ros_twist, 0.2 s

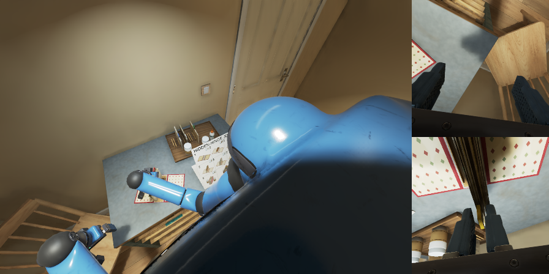R 531 -125 132, 32 -35 -88, 74 67 0, 18. L 432 191 202, 19 -1 -98, 5 100 0, 94. Base. Head -50 50. Camera 79 -58 902, 41 -49 -77, -77 -64 0

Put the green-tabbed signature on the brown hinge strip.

right_twist: {linear: {x: 0.000, y: 0.000, z: 0.000}, angular: {x: 0.00, y: 0.00, z: 0.00}}
right_gripper: {position: 0.018}
left_twist: {linear: {x: 0.000, y: 0.000, z: 0.000}, angular: {x: 0.00, y: 0.00, z: 0.00}}
left_gripper: {position: 0.094}
cmd_vel: {linear: {x: 0.000, y: 0.000}, angular: {z: 0.00}}
head: {pan: 0.00, tilt: 0.00}
